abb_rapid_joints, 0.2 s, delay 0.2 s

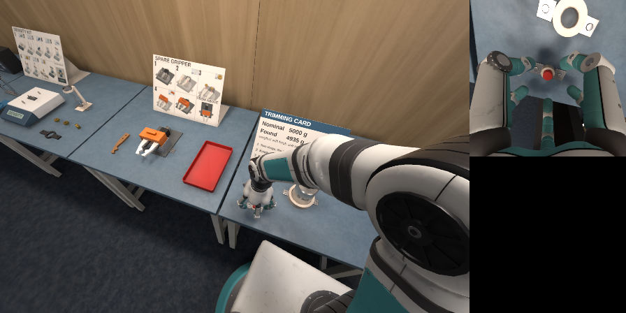R joints -51 14 132 1 34 167, 301 297 47, -1 0 -100, -45 -89 1, 68, tips 0 -42 146, 40 -13 146, 24 34 147, -25 34 147, -40 -12 146. Torso joints 593. Base. Camera 5 225 750, 52 29 -80, 49 -87 0
MoveAbsJ [-50.6,14.2,131.9,0.6,34.2,166.7], vmax, fine, tool0;
g_MoveTo 68.1;
Set_thumb [0.0,-42.2,146.4];
Set_index [39.6,-13.4,146.5];
Set_middle [24.3,34.0,146.7];
Set_ring [-24.6,34.2,146.7];
Set_little [-40.1,-12.5,146.3];
Set_torso [592.7];
Set_base [0.0,0.0,0.0];

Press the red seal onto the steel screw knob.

MoveAbsJ [-50.5,14.7,131.8,0.6,33.8,166.6], vmax, fine, tool0;
g_MoveTo 66.5;
Set_thumb [0.0,-40.6,146.4];
Set_index [38.2,-12.8,146.5];
Set_middle [23.3,32.6,146.7];
Set_ring [-23.6,32.7,146.7];
Set_little [-38.7,-12.5,146.3];
Set_base [0.1,0.1,0.0];
